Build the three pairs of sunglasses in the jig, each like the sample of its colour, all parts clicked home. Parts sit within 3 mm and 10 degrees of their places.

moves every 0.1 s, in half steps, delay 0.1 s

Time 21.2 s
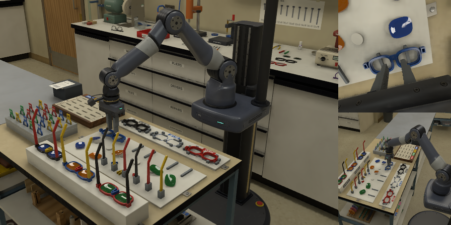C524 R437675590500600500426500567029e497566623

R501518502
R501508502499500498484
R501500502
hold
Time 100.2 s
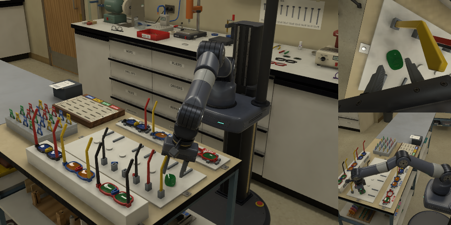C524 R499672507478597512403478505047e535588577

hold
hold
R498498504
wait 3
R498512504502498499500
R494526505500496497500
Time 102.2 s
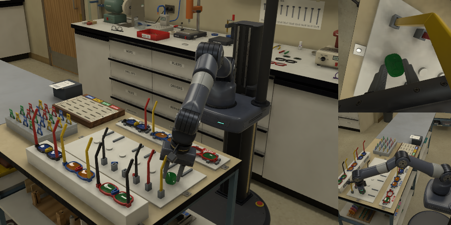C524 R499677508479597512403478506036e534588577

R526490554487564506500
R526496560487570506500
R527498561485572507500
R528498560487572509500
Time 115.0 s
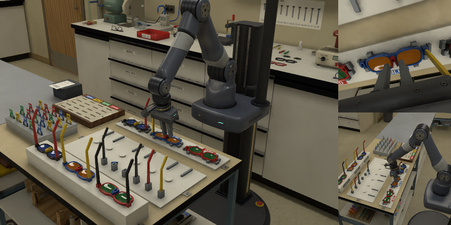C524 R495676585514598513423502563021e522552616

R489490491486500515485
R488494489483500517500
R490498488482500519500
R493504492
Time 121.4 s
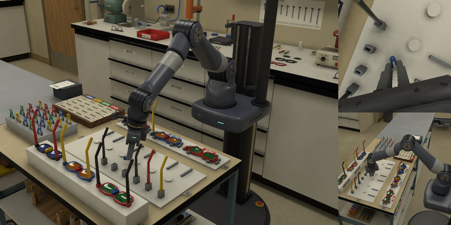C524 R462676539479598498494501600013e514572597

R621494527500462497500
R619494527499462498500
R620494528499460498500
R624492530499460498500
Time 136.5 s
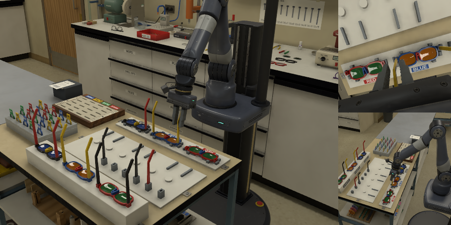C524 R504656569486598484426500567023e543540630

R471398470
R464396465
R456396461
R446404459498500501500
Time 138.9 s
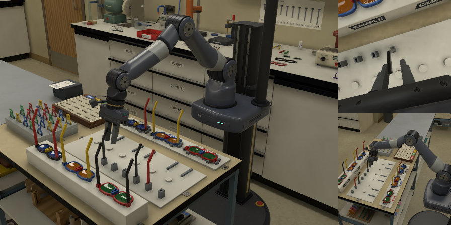C524 R442662544484597483426500567026e507569607

hold
hold
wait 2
R488502489
R476506476499502498500
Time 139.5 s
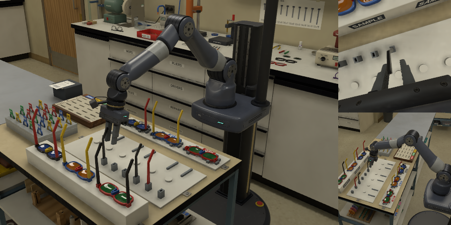C524 R442662543484597483426500567026e507569607

R474508473
R479506479
R487502485
R493500492498500501474
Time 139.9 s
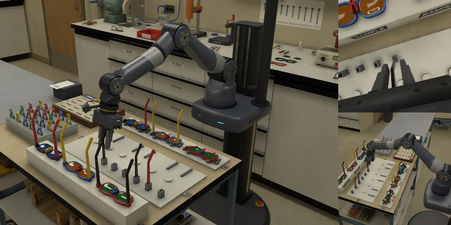C524 R437664538485597483426500567026e503576603

hold
hold
hold
hold
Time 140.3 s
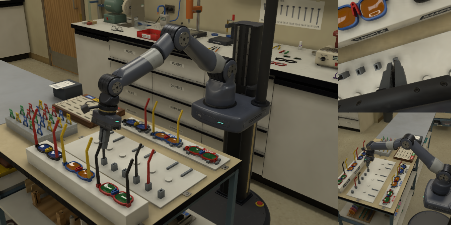C524 R436664537484597482426500567005e502577603

hold
R501496502
R501486502
R501474502
R503462503
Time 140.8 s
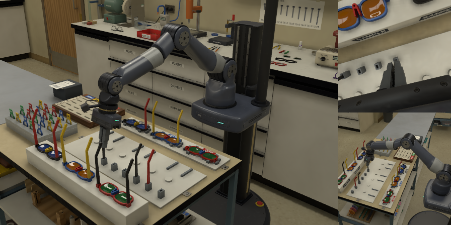C524 R436662537484597482426500567004e503577603

R503456503
R510460505
R522468510
R557480520
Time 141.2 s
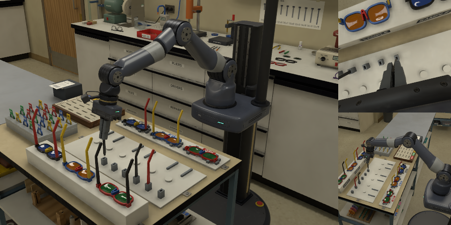C524 R438654538484597482426500567004e505573604

R590490531502500499500
R608498536
R611502539
R611504539502500499500
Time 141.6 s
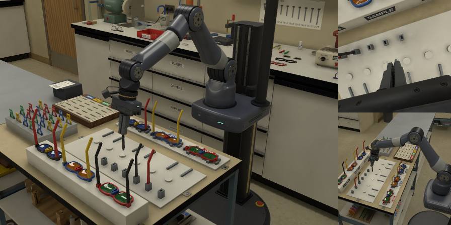C524 R457653544484597482426500567004e515560610

R611504539
R612504538
R612504538502500499500
R611504539502500496500
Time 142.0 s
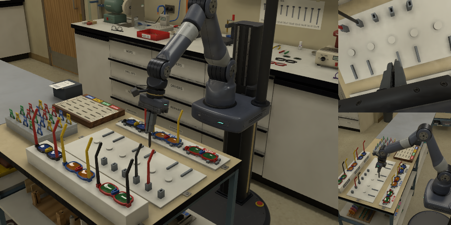C524 R481654551484597483426500567004e529549617

R609504538
R607504537
R598504534502500499500
R576502527
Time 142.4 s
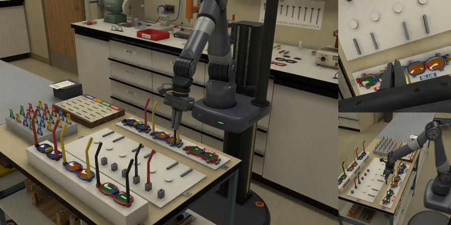C524 R504655559485598483426500567004e540542624

R550500518
R521500509
R505500503
hold
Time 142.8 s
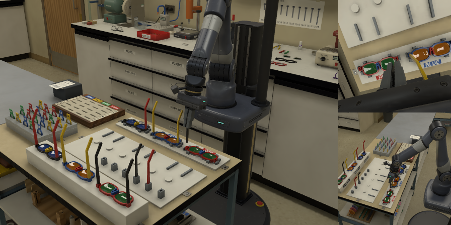C524 R514656562486598484426500567004e546540628

hold
R497510500
R497522500502498499500
R498526501
R498522501
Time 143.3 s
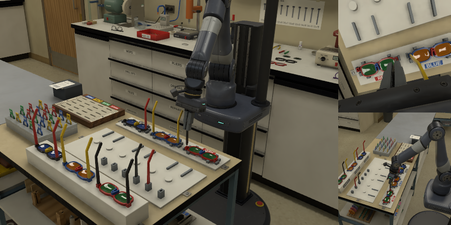C524 R514659562487598485426500567004e545541626

R498514501
R500506500
R501504502
hold
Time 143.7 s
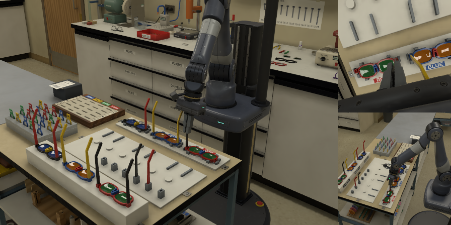C524 R513661562487598485426500567004e544542624

hold
R498512501500500500500
R498518501
R497520500
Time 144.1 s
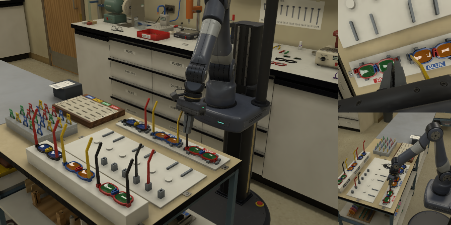C524 R514661562486598484426500567004e544542623

R497522500
R497516500
R498510501
R498508501
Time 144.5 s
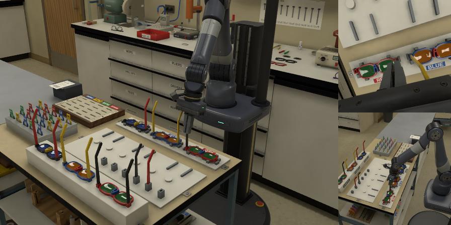C524 R513661562486598484426500567004e544542623

hold
hold
R500504500
R501500502500500500519
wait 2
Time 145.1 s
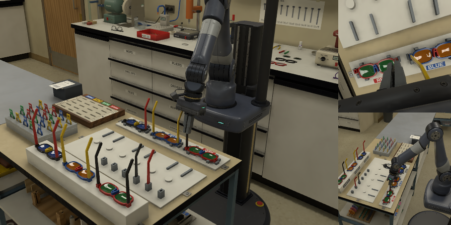C524 R514661562486598485426500567005e544542623

R498498501
R498496501
R497486500
R492476494
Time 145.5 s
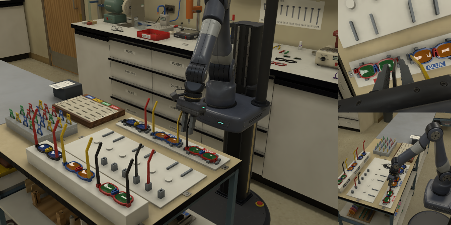C524 R514661562486598485426500567023e544542624

R472476468
R452484441498500501503
R436498423
R431508417
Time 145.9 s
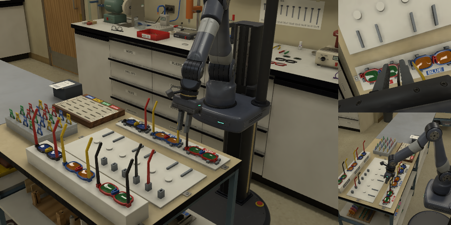C524 R508657555486598484426500567026e542543621

R428512414498500501500
R428512414
R428512414497500503500
R431512414
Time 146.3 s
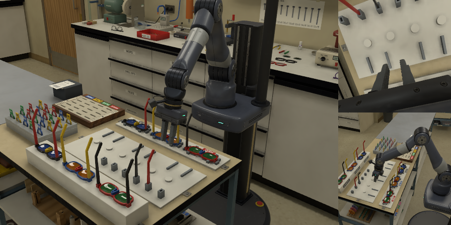C524 R492659536486598484426500567026e533553607

R433510420
R438508429
R457506450
R475502468497500503500
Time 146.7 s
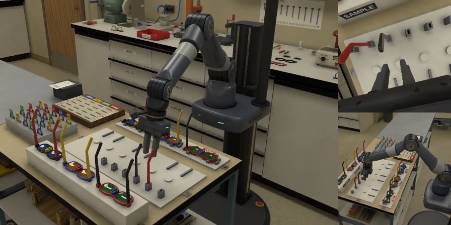C524 R478662519485598484426500567026e524568595

R488498486
hold
hold
hold
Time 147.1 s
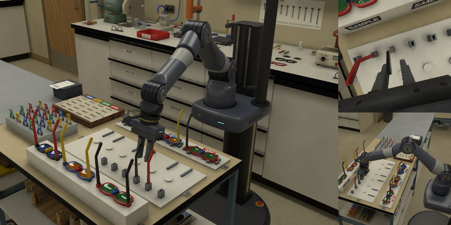C524 R474662514484597483426500567026e522572592

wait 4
R491502489
R479504476
R475508474
R476506478
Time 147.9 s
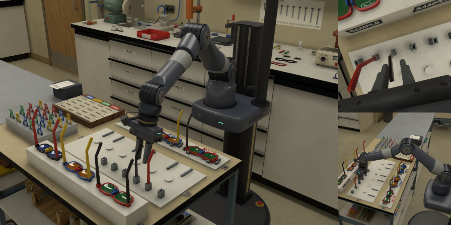C524 R472663512484597483426500567026e521575590

R484502488
R492500494
hold
hold
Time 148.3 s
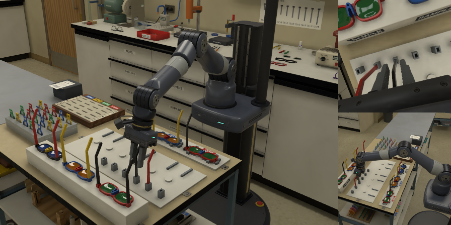C524 R469664508484597483426500567026e518581588

R500498503500500500474
hold
hold
hold
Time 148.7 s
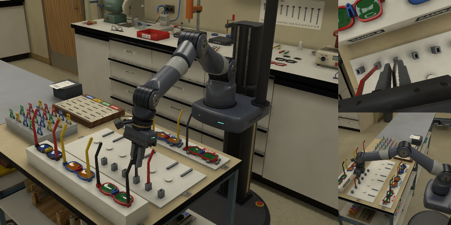C524 R469664508484597483426500567012e518581588

hold
hold
R501496502
R501486502
R503472503
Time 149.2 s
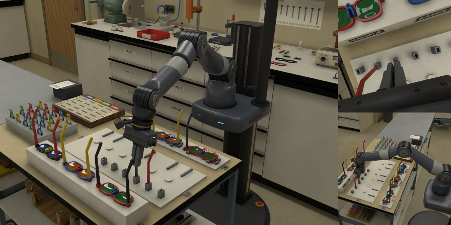C524 R469664508484597483426500567004e518581588

R501460504
R501456504
R508460506
R520468511
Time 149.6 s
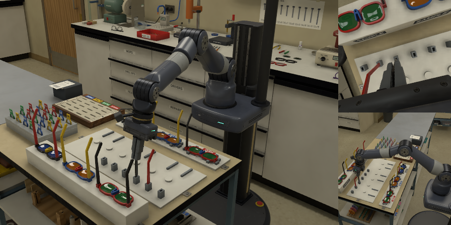C524 R469657508484597483426500567004e519578589

R549480523
R578492538
R596498544502500499500
R603502548
